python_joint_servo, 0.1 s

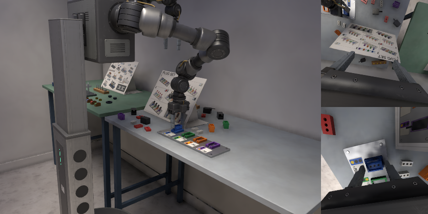R joints 76 26 -125 112 -54 -26 -102, 370 -204 50, 0 2 -100, 100 6 0, 56. L joints 115 7 -100 89 -84 24 171, 524 61 424, 0 0 -100, 0 100 0, 110. Torso joints 915. Base. Camera -499 -1238 503, 57 78 -26, 81 -59 2
right.servo_j([1.335, 0.462, -2.186, 1.962, -0.937, -0.450, -1.783])
right.gripper.move(0.056)
left.servo_j([1.999, 0.126, -1.747, 1.551, -1.461, 0.427, 2.981])
left.gripper.move(0.110)
torso.move(0.915)
base.move(0.000, 0.000, 0.000)

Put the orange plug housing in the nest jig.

right.servo_j([1.348, 0.468, -2.184, 1.976, -0.946, -0.444, -1.776])
